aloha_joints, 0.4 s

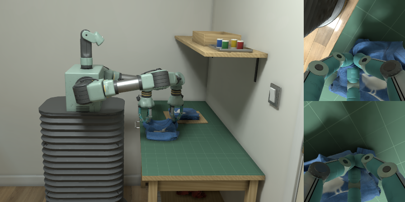R joints 102 4 -107 77 -103 93 -77, 527 33 78, 0 0 -100, 50 -87 0, 0, tips 0 -5 147, 5 3 148, -10 6 146. L joints 80 17 -78 124 -139 129 119, 355 26 68, 0 0 -100, 50 87 0, 3, tips 0 7 147, 7 -5 148, -10 -7 146. Torso joints 254. Base. Camera 271 -1641 672, 7 96 -28, 100 -6 3
[1.398, 0.297, -1.354, 2.159, -2.434, 2.259, 2.070, 0.02, 0.000, 0.007, 0.147, 0.007, -0.005, 0.148, -0.010, -0.007, 0.146, 1.784, 0.072, -1.860, 1.352, -1.789, 1.616, -1.350, 0.00, 0.000, -0.005, 0.147, 0.005, 0.003, 0.148, -0.010, 0.006, 0.146, 0.254, 0.000, 0.000, 0.000]

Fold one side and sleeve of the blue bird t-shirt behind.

[1.459, 0.250, -1.313, 2.123, -2.381, 2.297, 2.069, 0.23, 0.000, -0.020, 0.129, -0.025, 0.015, 0.118, 0.020, 0.011, 0.122, 1.821, 0.101, -1.855, 1.363, -1.764, 1.648, -1.389, 0.26, 0.000, 0.021, 0.128, -0.028, -0.016, 0.117, 0.022, -0.013, 0.121, 0.254, 0.000, 0.000, 0.000]
